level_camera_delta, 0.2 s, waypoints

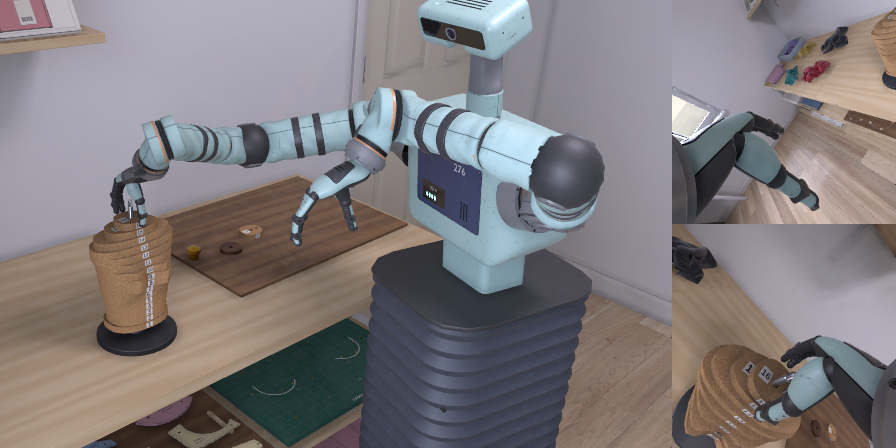R -354 640 1353, -2 100 0, -73 -1 69, 66, tips 13 0 104, 18 78 105, 4 79 105. L 15 512 1064, 0 100 0, 86 0 51, 81, tips 13 10 103, 18 -89 104, 3 -90 105. Base. Camera 1668, 3 42 90, 100 -6 0

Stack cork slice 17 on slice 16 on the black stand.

R501469500500500500500t500500500i500500500m500499500 L500500500 B500500500
